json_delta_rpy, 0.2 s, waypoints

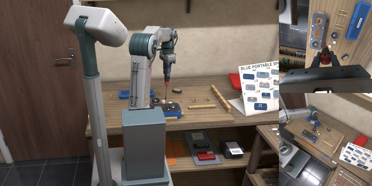R 453 -202 267, -1 0 -100, 97 26 -1, 31. Base. Camera -734 58 820, 87 -7 -49, -10 -99 -2

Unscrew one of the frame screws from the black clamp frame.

{"arm": {"position": {"x": -7.7, "y": -2.3, "z": 10.8}, "rotation": {"roll": -0.1, "pitch": -0.2, "yaw": -27.5}, "grip": 0.00}, "base": {"forward": 0.1, "left": 0.0, "turn_left": 0.0}}
